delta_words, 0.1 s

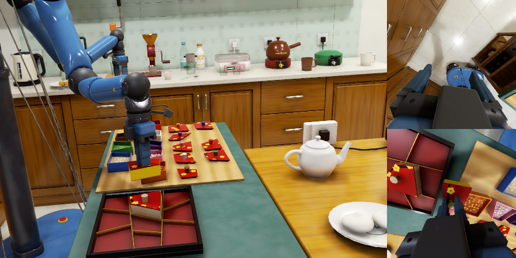R -169 427 1055, 0 100 1, -59 -1 81, 17. L -419 363 2132, 0 100 0, 57 0 -82, 94. Base. Camera 531, -2 31 95, 100 5 0

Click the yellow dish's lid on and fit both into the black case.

R right 5 up 2 near 52 tipnear 1 cw 2 close 17 L right 0 B500500500
